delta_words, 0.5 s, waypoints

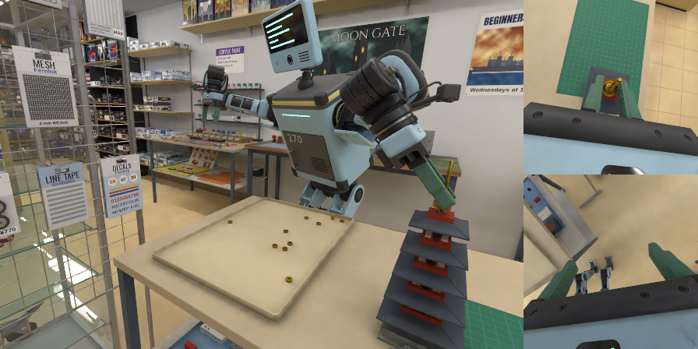R -238 72 1241, -14 98 -11, -58 0 81, 110. L 285 127 387, 52 77 -36, -57 0 -82, 23. Base. Camera 386, 1 25 97, 100 -3 0

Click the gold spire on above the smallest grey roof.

L right 1 down 4 close 23 B500500500
